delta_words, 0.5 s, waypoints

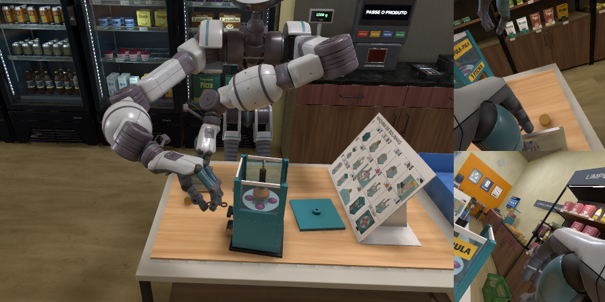R -39 526 652, 48 83 -29, 71 -56 -44, 20, tips 22 38 153, 34 78 154, 9 79 154. L -97 659 1005, -24 97 -6, -17 2 99, 6, tips 21 -39 153, 23 -77 155, 9 -55 93. Base. Camera 764, 1 50 87, 100 -1 0

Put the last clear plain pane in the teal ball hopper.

R up 1 tipaway 0 open 1t500500500m500500500 L up 1 tipaway 0 close 6t500495500i501505500m500500500 B500500501
